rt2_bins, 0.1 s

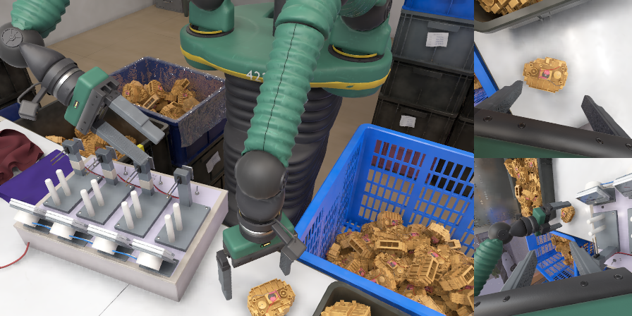R 560 -72 299, -3 81 -58, 2 -58 -81, 62. L 590 149 76, 0 0 -100, 74 -67 0, 110. Camera 962 275 685, -71 -31 -63, -40 92 -1

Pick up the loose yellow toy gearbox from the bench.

0 128 128 128 128 128 128 112 128 135 121 128 128 127 0
